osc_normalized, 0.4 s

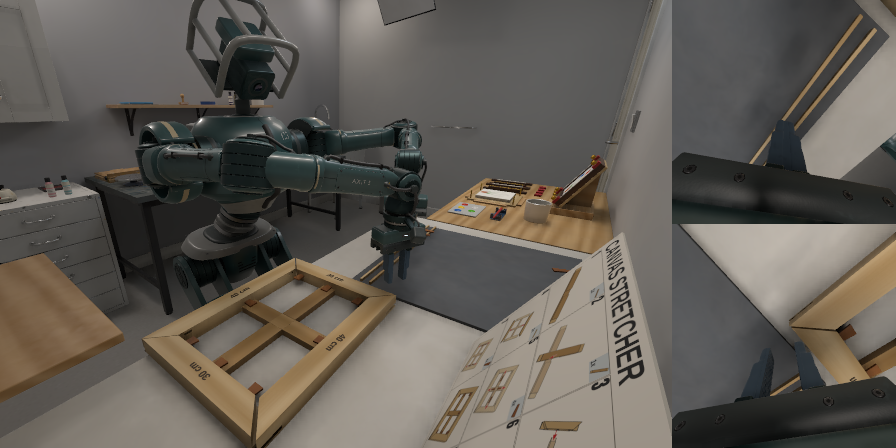R 486 70 64, 0 0 -100, -34 -94 0, 28. L 401 234 82, 0 0 -100, -88 -48 0, 0. Base. Camera 816 -475 422, -64 68 -35, 73 69 0

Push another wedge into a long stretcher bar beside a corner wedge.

[0.000, 0.000, 0.000, 0.000, 0.000, 0.000, 0.49, 0.000, 0.000, 0.000, 0.000, 0.000, 0.000, 1.00, -0.157, 0.344, 0.379]
